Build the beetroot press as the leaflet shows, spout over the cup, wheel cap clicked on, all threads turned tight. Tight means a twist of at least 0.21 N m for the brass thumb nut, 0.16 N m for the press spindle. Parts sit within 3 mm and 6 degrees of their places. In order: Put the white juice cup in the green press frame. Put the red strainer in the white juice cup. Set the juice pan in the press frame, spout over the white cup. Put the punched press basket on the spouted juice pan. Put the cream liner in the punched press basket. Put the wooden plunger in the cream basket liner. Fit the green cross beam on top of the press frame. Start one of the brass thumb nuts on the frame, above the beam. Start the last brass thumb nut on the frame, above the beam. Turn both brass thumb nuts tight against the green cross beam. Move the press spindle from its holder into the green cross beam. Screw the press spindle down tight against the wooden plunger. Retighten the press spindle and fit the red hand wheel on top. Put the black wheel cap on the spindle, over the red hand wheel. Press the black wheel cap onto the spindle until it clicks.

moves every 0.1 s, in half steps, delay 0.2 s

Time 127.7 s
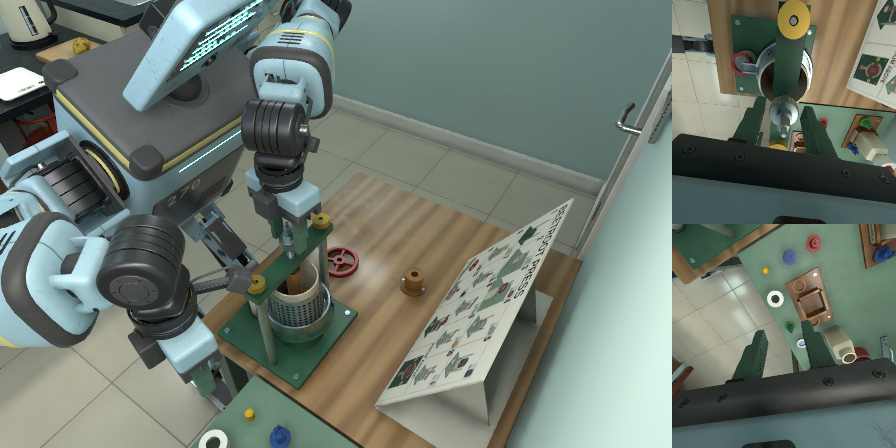C544 R452640324500600499567499425041e376600327 L477639382499600500578501437043e491574457

L500500500498500499460
L500500500498500499460
L500500500500500500461
hold
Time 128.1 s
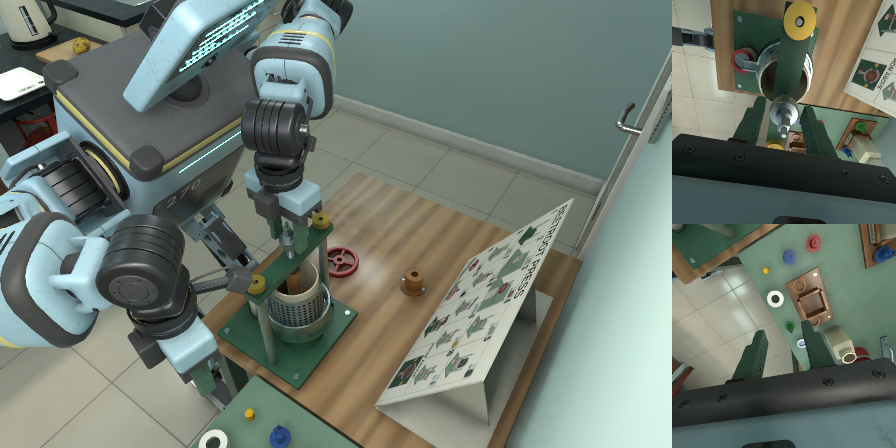C544 R452639324501600499567499425041e375600327 L478639382499600499578500438031e491574458

L500500500500502500500
L500500500502534501500e527526496
L500500500502580501500
L501502498500604500500
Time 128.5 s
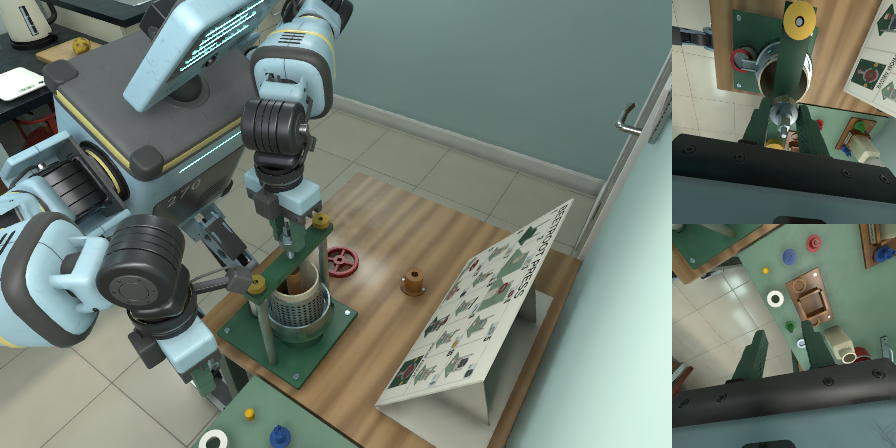C544 R452639324501600499567499425041e376600327 L478639382499600500571500430031e493576457

L501502498500610500500
L501502498500610500500
L501502498500610500500e517526494
L501502498500610500500
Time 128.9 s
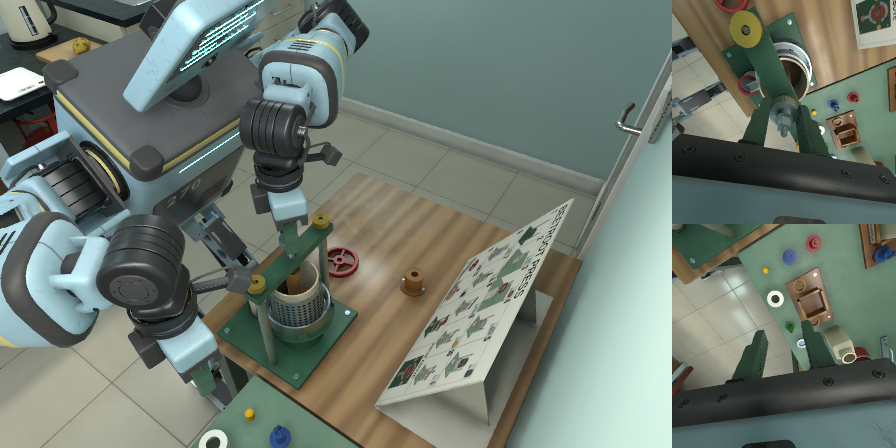C544 R452639324501600499567499425041e376600327 L478639381499600500508500400031e500584456

L501502498500610500500e512522492
L501502498500610500500
L501502498500610500500
L501502498500610500500e509522493
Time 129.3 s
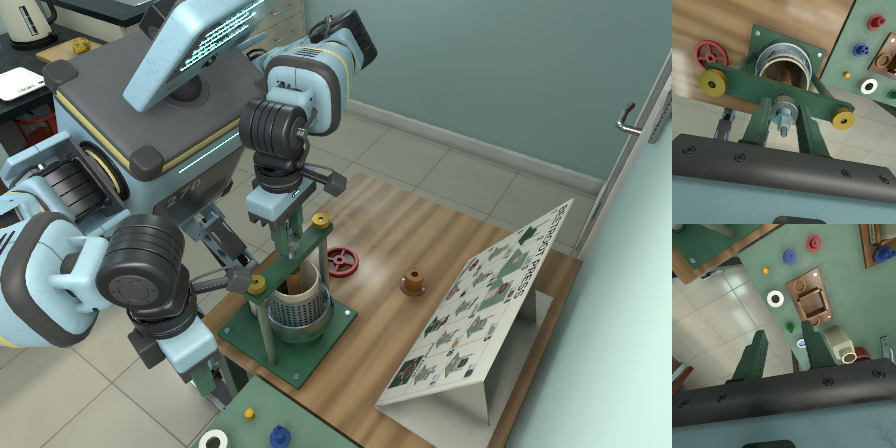C544 R452639324501600499567499425041e375600327 L477639381499600500431499427031e503589454

L501502498500612500500
L498502499501612498500e505518493
L498502499501610498500
L498502499500610500500e505518493
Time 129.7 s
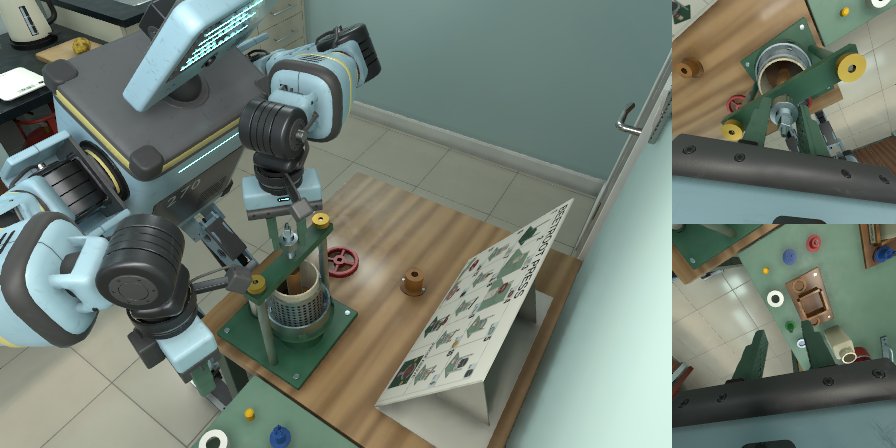C544 R452639324501600499567499425041e375600327 L477640381499600500400499503031e505594453

L500502500500610500500
L500502500500610500500e506516496
L500502500500612500500
L500502500498612499500
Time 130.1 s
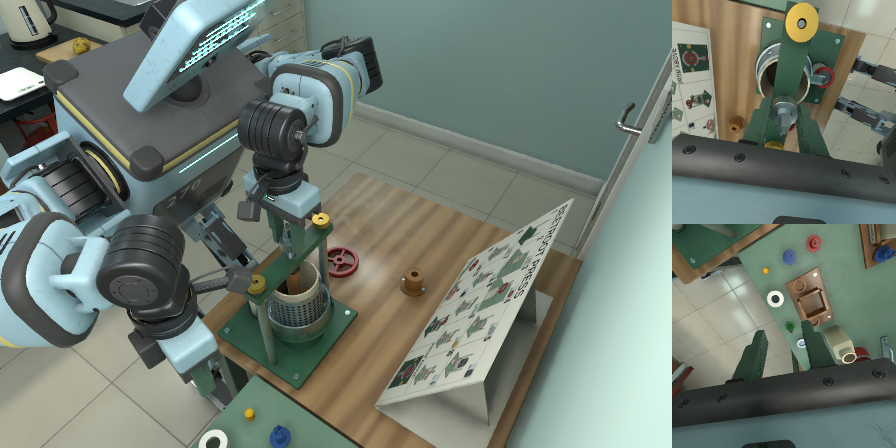C544 R452639324501600499567499425041e375600327 L477640381499600500435499576031e506598451

L500502500498610499500e505514498
L500502500498610499500
L500502500498610499500
L500502500498612499500e503512497
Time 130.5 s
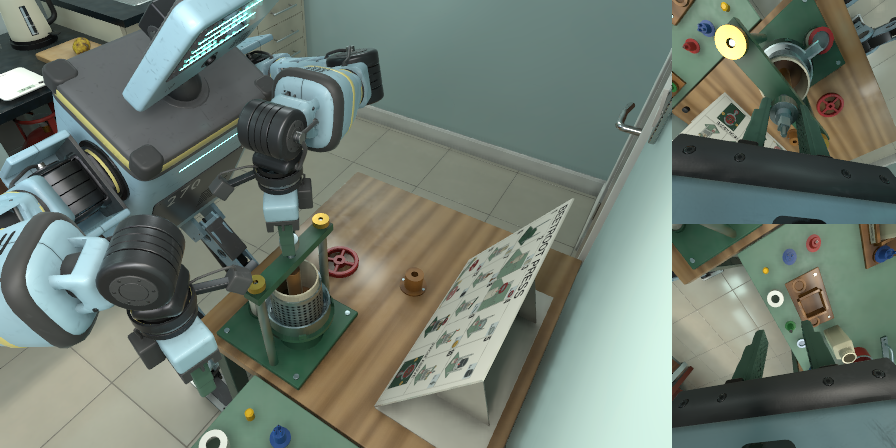C544 R452640324500600499567499425041e375600327 L477640382499600500524500597031e507602451

L500502500500612500500
L500502500500610500500
L500502500500610500500e503510499
L500502500500612500500
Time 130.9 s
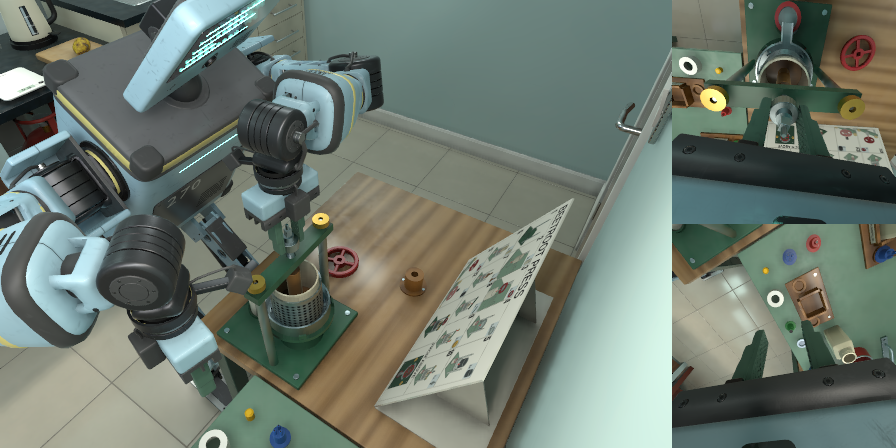C544 R452639324501600499567499425041e375600327 L477640382499600500583501555031e508606450

L500502500500610500500
L500502500500576500500
L500500500500532500500
hold
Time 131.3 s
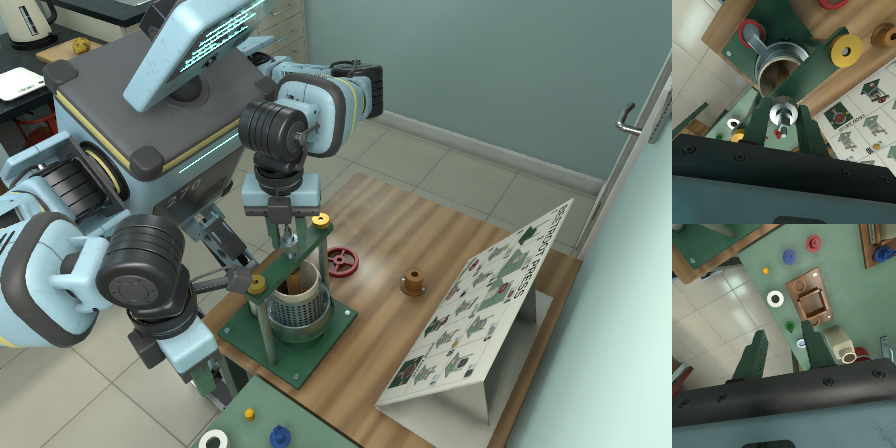C544 R452639324501600499567499425041e376600327 L477640382499600500597501475031e508608449

hold
L500500500500500500512
hold
hold
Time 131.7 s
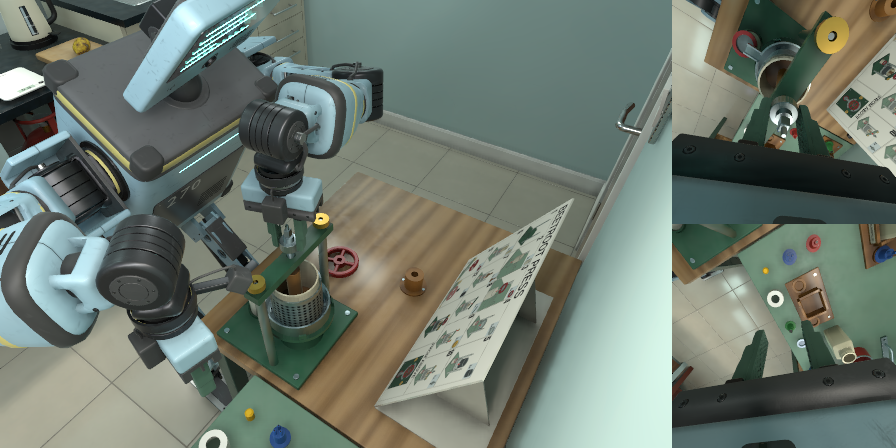C544 R452639324500600499567499425041e376600327 L477640382499600500596501471036e508608449

hold
L500500500500486500500e500482506
L500500500500444500500e498464512
L500500500500406500500
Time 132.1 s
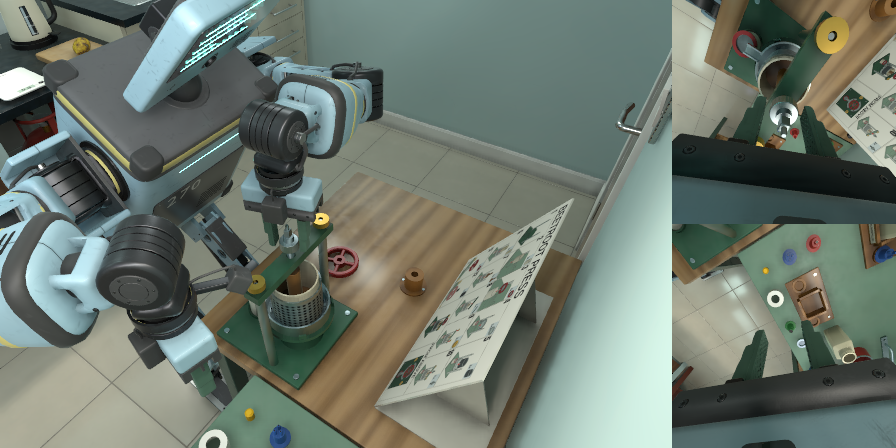C544 R452639324500600499567499425041e375600327 L477641382499600500596501473043e508607449

L500500500499392502500e499480508
L500500500499390502500
L500498500500390500500
L500500500500390500500e495484502
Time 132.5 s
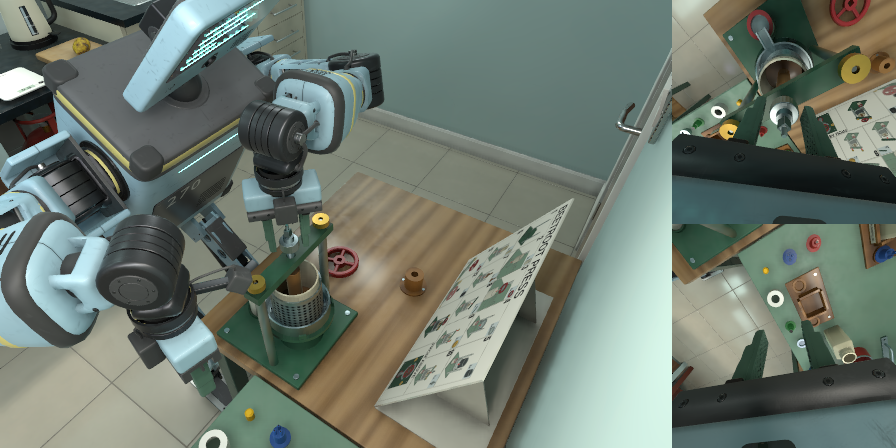C544 R452639324500600499567499425041e376600327 L477640382499600499587501550043e507601451

L500500500500388500500
L500500500500388500500e494480504
L500500500500390500500
L500500500500392500500e492480503
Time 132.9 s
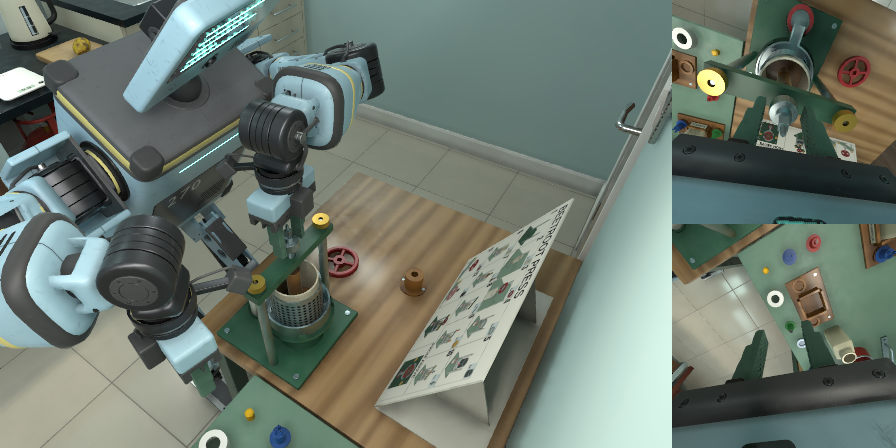C544 R452639324500600499567499425041e375600327 L477641382499600499531501595043e506598452

L501500498500394500500
L500498500500396500500
L500500500500396500500
L500500500500392500500
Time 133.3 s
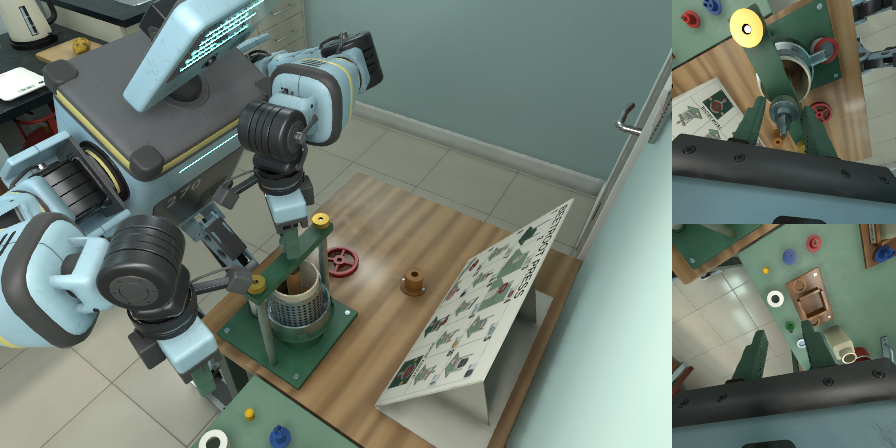C544 R452639324500600499567499425041e376600327 L477640381500600500451500587043e505594453

L500500500500390500500e492480505
L500500500499390502500
L500500500499390502500e489476506
L500500500500390500500
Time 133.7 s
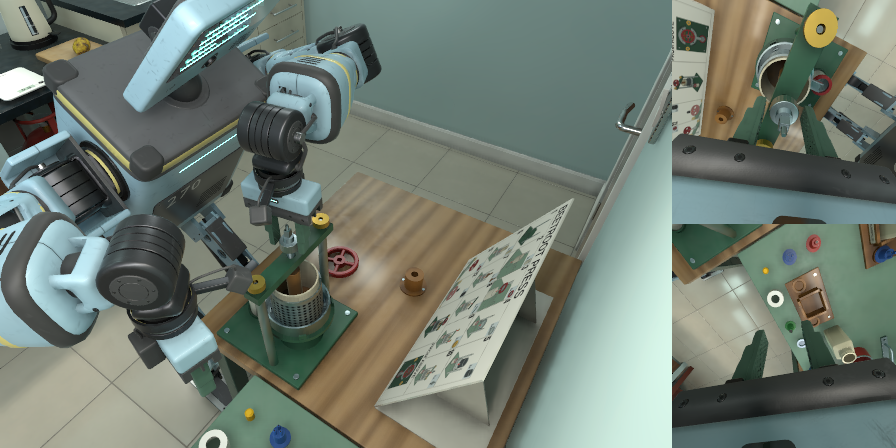C544 R452639324501600499567499425041e375600327 L477640381500600500401500514043e503591454

L500498500500390500500
L500500500500388500500e485476505
L502500501500388500500
L500498500500390500500e481472505
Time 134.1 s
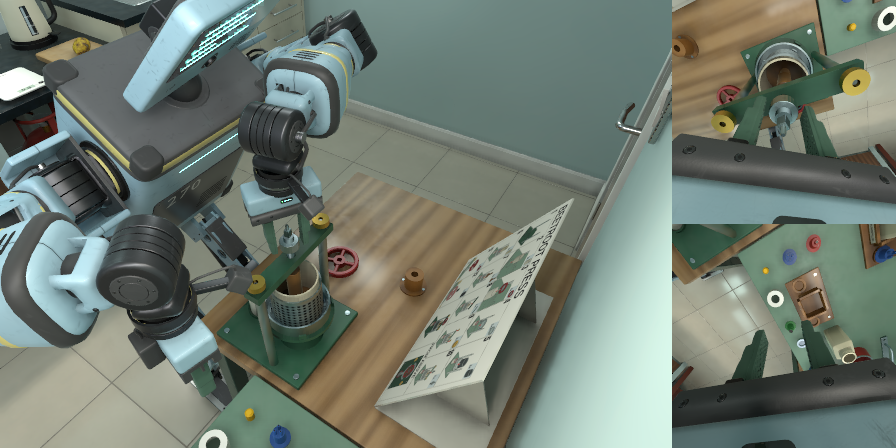C544 R452639324500600499567499425041e375600327 L477640381499600500417499444043e500586455

L500500500499390502500
L500500500499390502500e479474505
L500500500500390500500
L498500499500390500500e473472504
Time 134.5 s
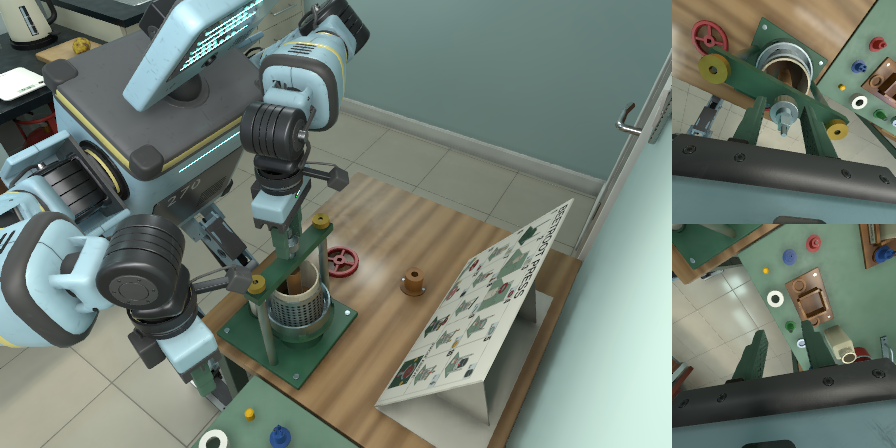C544 R452639324500600499567499425041e376600327 L477640381498600500488500401043e496580456

L500500500500396500500
L500500500500404500500
L500500500500434500500
L500500500500472500500
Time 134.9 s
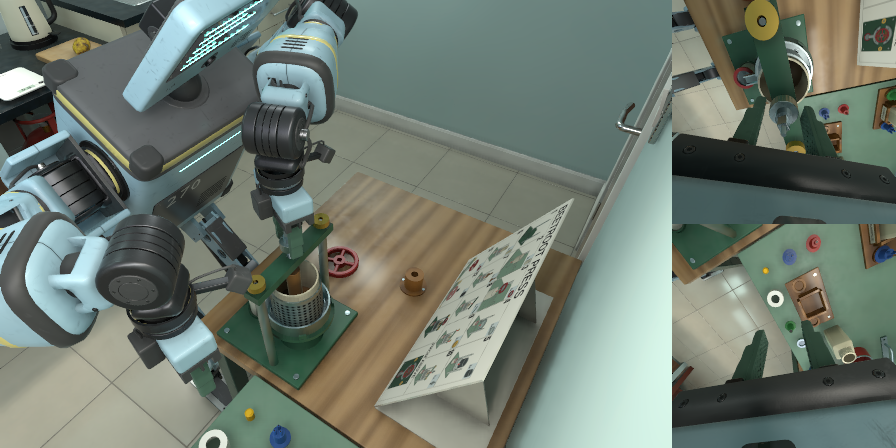C544 R452639324501600499567499425041e375600327 L477640381499600500563501422043e491575457

L500500500
hold
L500500500500500500460
L500500500500500500460
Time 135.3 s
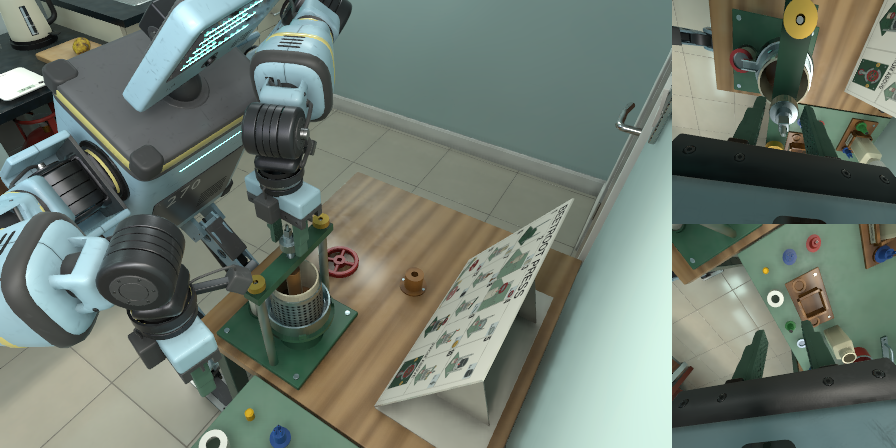C544 R452639324500600499567499425041e375600327 L477640381499600499578501438043e490574457

L500500500500500500462
hold
L500500500500502500500
L500500500500534500500e534530496
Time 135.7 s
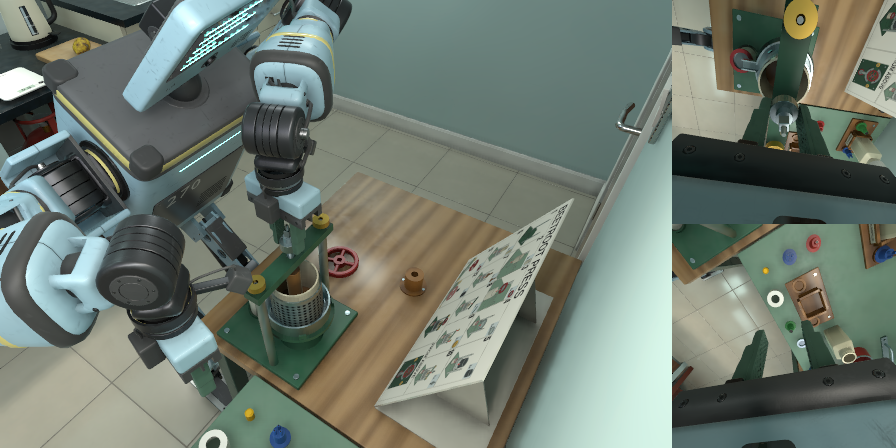C544 R452639324500600499567499425041e375600327 L477640381499600499578501438031e490574457

L500500500500578500500e559558491
L500500500500604500500
L500500500500610500500
L500500500500612500500
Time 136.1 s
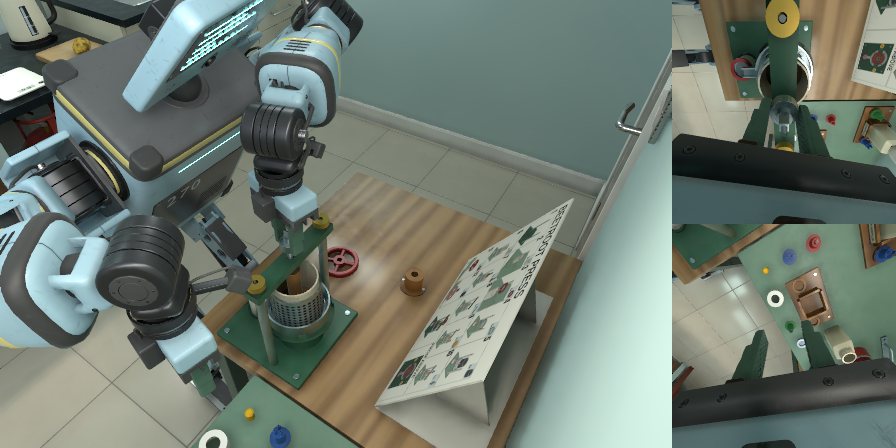C544 R452639324500600499567499425041e375600327 L477640381499600500549500413031e499583456

L502500501500610500500e516526493
L500500500500610500500
L500500500500610500500e511522494
L500500500500610500500
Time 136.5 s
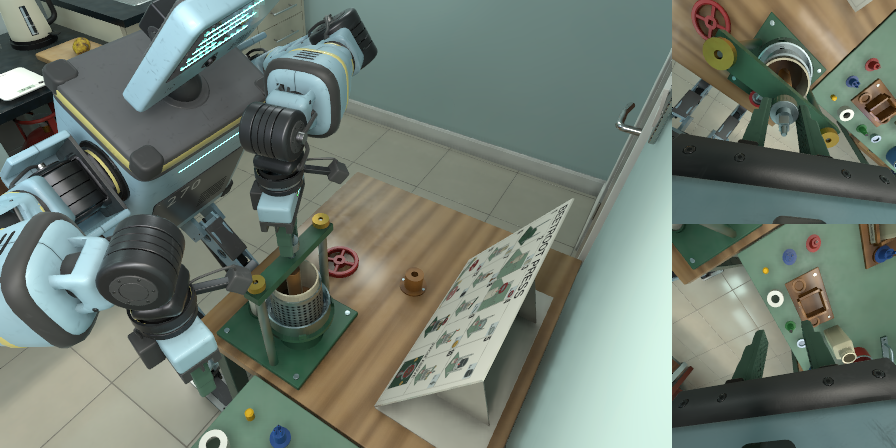C544 R452640324500600499567499425041e375600327 L477641381499600500467500405031e503589454

L500500500500612500500e508518495
L500500500500612500500
L500500500500610500500
L500500500500610500500e507520494
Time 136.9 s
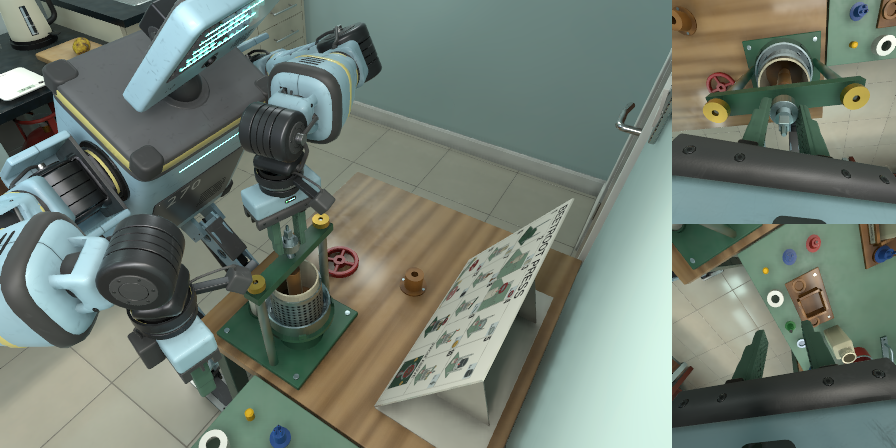C544 R452639324501600499567499425041e375600327 L477641382499600500404499472031e505594453

L501500498500610500500
L500500500500610500500e504516495
L500500500500612500500
L500500500500612500500
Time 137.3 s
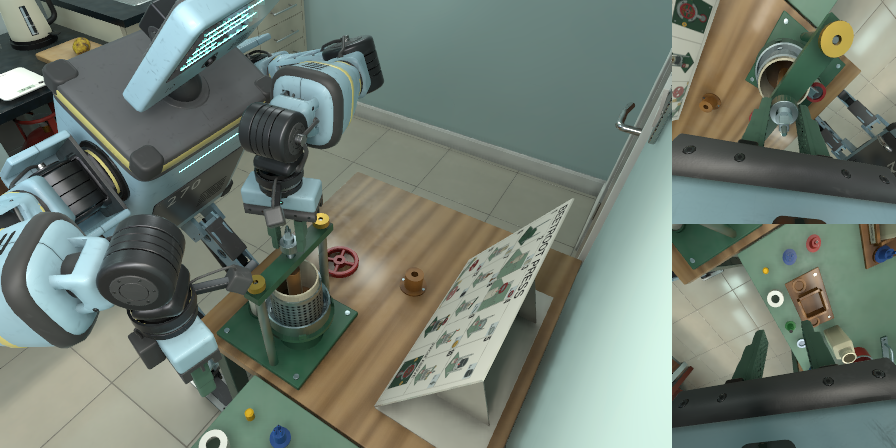C544 R452639324500600499567499425041e375600327 L477641382499600500415499552031e506598452

L500500500500610500500e502512494
L498500499500610500500
L500500500500612500500
L500500500500612500500e503514497
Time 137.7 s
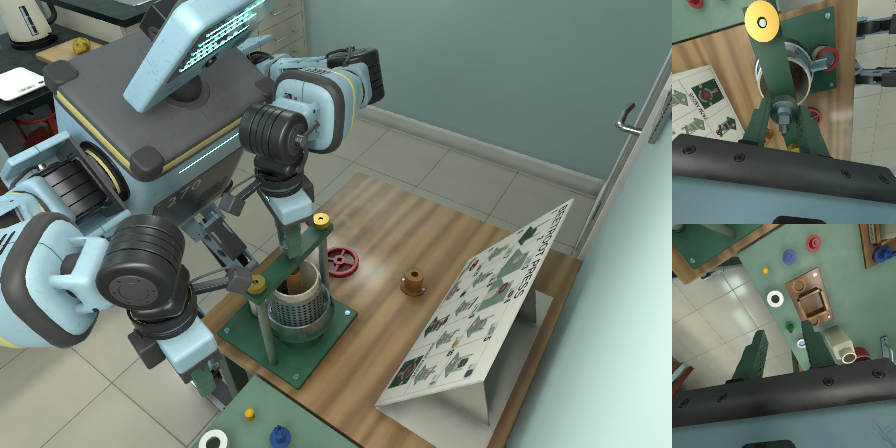C544 R452639324501600499567499425041e376600327 L477641381499600500482500598031e507602451

L500500500500610500500
L500500500498610499500e503508499
L500500500498610499500
L500500500500610500500
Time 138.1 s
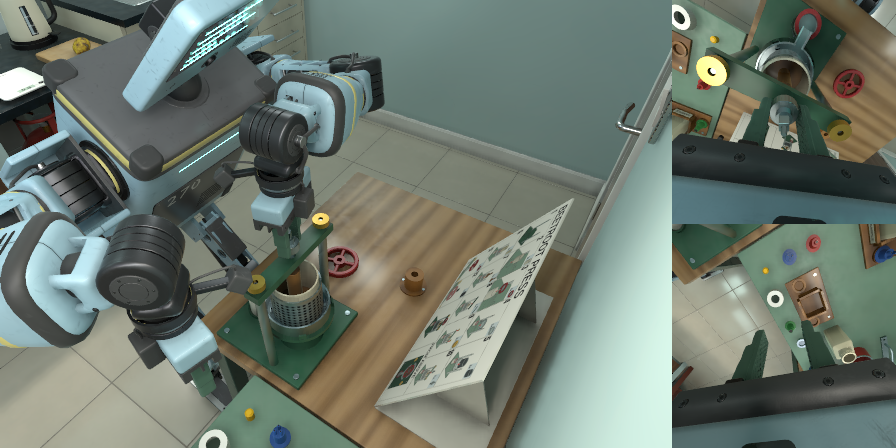C544 R452639324500600499567499425041e376600327 L477641381499600500553501585031e508605450

L500500500500612500500e501514496
L500500500500612500500
L500500500500608500500e501508498
L500500500500576500500
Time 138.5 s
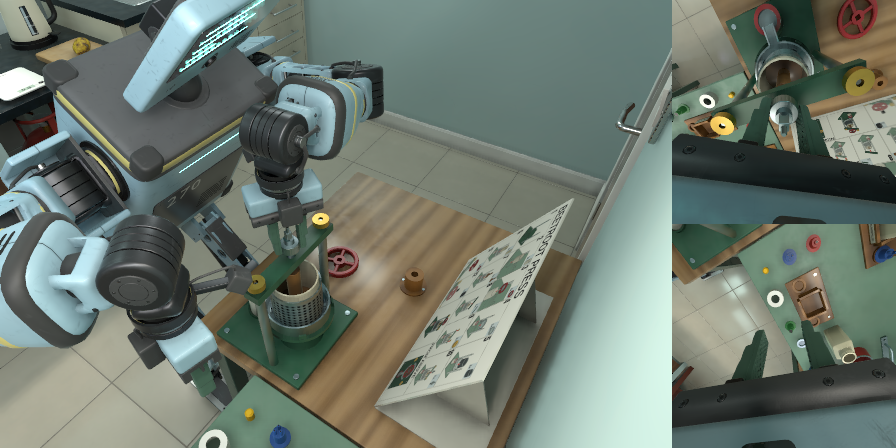C544 R452639324501600499567499425041e375600327 L477642381499600500600501506031e508608449

L500500500500532500500
L500500500500508500500
hold
L500500500500500500512
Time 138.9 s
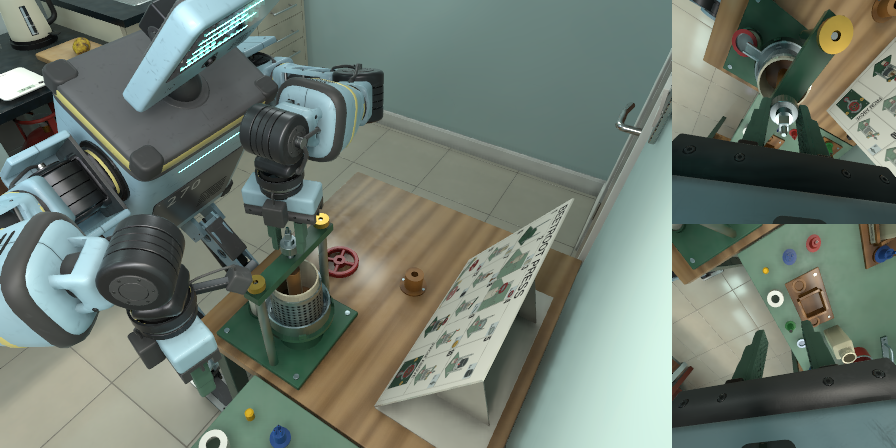C544 R452639324500600499567499425041e376600327 L477642381499600500596501471031e508609449

hold
hold
hold
L500500500500498500500
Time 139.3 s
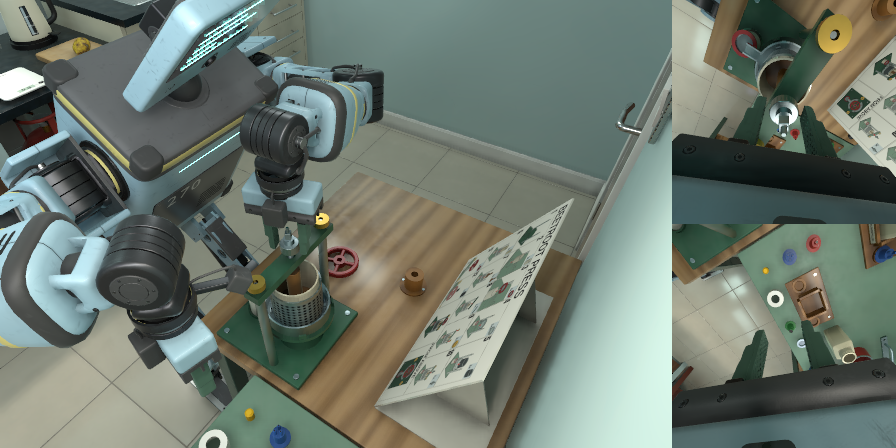C544 R452639324500600499567499425041e376600327 L477642381499600500596501471043e508609449

L499500502500466500500e499474508
L499500502500422500500
L500498500500396500500e498474510
L500500500500390500500
